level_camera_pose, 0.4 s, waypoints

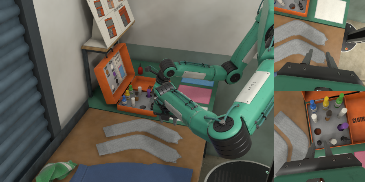R 59 901 1279, -34 93 12, 31 -1 95, 29. L 116 840 1014, 11 94 33, 95 0 -31, 47. Base. Camera 999, -2 55 83, 100 3 0
R515725570466593512531499595029 L529710503511594533595500469047 B500500500

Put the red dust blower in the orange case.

R516721570466593512531499595029 L529710504
